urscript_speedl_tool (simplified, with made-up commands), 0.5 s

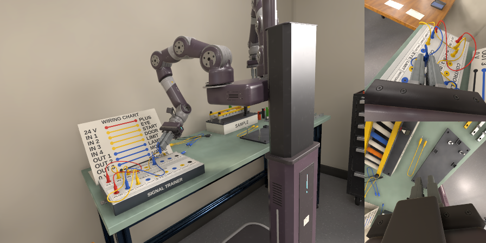R 491 61 1354, 0 100 1, 99 0 -17, 13. L -123 271 792, -49 51 -70, -82 0 57, 10. Base. Camera 1240, -3 22 98, 99 12 0

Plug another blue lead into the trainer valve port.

right: speedl(in_tool([0.001, 0.001, 0.000, 0.00, 0.00, 0.00]), a=5)
right: rq_move(220)
left: speedl(in_tool([-0.002, 0.000, 0.037, 0.00, 0.03, 0.00]), a=5)
left: rq_move(254)
set_base([0.000, 0.000, 0.000])
